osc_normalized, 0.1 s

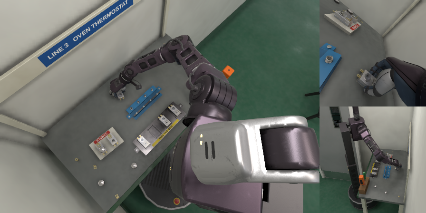R 425 -300 839, 0 0 -100, 77 63 0, 27, tips 13 17 105, 20 57 106, 6 57 106, -8 34 55, -18 33 50. Base. Camera 186 53 1824, 1 -32 -95, -97 -23 6

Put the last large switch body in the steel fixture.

[0.000, 0.000, 0.000, 0.000, 0.000, 0.000, 0.74, 0.006, 0.056, -0.018, -0.007, -0.027, -0.007, -0.006, -0.020, -0.013, 0.000, 0.000, -0.013, 0.006, -0.006, -0.006, 0.000, 0.000, 0.000]
